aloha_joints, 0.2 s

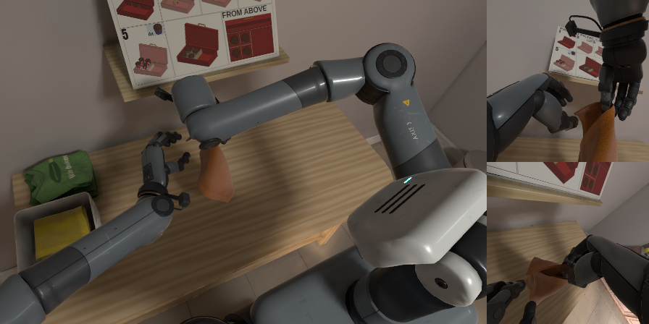R joints 110 37 -92 102 93 -101 145, 544 -8 1120, -4 7 -100, 45 -89 -8, 0, tips 18 45 121, 25 59 125, 6 56 124, -13 50 121. L joints 65 85 -79 137 152 40 -16, 550 81 1109, 47 -78 -42, -83 -22 -52, 32, tips 17 -22 124, 26 -71 125, 6 -71 125, -15 -72 121. Torso joints 708. Base. Camera 66 227 1757, 48 -34 -81, -46 -88 10
[1.126, 1.488, -1.373, 2.391, 2.655, 0.706, -0.283, 0.33, 0.017, -0.022, 0.124, 0.026, -0.071, 0.125, 0.006, -0.071, 0.125, -0.015, -0.072, 0.121, 1.918, 0.651, -1.610, 1.783, 1.631, -1.758, 2.536, 0.00, 0.018, 0.045, 0.121, 0.025, 0.059, 0.125, 0.006, 0.056, 0.124, -0.013, 0.050, 0.121, 0.708, 0.000, 0.000, 0.000]

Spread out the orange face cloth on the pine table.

[1.137, 1.437, -1.375, 2.351, 2.671, 0.712, -0.307, 0.33, 0.016, -0.022, 0.124, 0.026, -0.071, 0.125, 0.006, -0.071, 0.125, -0.015, -0.072, 0.121, 1.918, 0.651, -1.609, 1.783, 1.632, -1.758, 2.536, 0.00, 0.022, 0.071, 0.106, 0.023, 0.035, 0.114, 0.006, 0.046, 0.119, -0.013, 0.051, 0.121, 0.708, 0.000, 0.000, 0.000]
